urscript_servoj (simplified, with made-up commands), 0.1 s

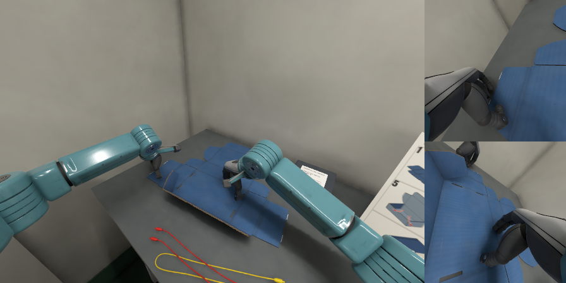R joints 73 9 -53 85 34 -80 30, 626 1 817, 1 1 -100, 90 43 1, 62, tips 15 8 124, 21 85 125, 4 86 125. L joints 88 36 -74 75 44 -79 71, 689 289 797, -5 -4 -100, -85 -53 6, 25, tips 16 -19 106, 16 -75 107, 6 -43 75. Torso joints 168. Base. Head 8 31. Camera 217 12 1243, 85 11 -52, 13 -99 0
right: servoj([1.2725, 0.1644, -0.9310, 1.4841, 0.5860, -1.4031, 0.5190])
right: rq_move(90)
right: set_thumb([0.015, 0.008, 0.124])
right: set_index([0.021, 0.085, 0.125])
right: set_middle([0.004, 0.086, 0.125])
left: servoj([1.5382, 0.6330, -1.2940, 1.3022, 0.7734, -1.3849, 1.2338])
left: rq_move(188)
left: set_thumb([0.016, -0.019, 0.106])
left: set_index([0.016, -0.075, 0.107])
left: set_middle([0.006, -0.043, 0.075])
set_torso([0.168])
set_base([0.000, 0.000, 0.0000])
set_head([0.1348, 0.5474])

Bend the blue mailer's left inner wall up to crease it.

right: servoj([1.2407, 0.1722, -0.9467, 1.4759, 0.5671, -1.3704, 0.5209])
right: rq_move(82)
right: set_thumb([0.017, 0.007, 0.124])
right: set_middle([0.004, 0.089, 0.126])
left: servoj([1.5369, 0.6186, -1.2970, 1.2890, 0.7746, -1.3880, 1.2302])
left: rq_move(187)
left: set_index([0.016, -0.075, 0.108])
set_torso([0.167])
set_base([0.000, 0.000, -0.0001])
